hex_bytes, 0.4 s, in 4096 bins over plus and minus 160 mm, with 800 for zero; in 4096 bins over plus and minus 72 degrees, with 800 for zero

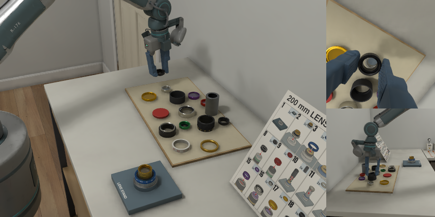R 0 665 1343, 9 99 7, 83 -11 55, 36. Base. Camera 757, 0 53 85, 100 0 0

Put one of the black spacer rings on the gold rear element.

3C64EB66B800800800BCF800800800
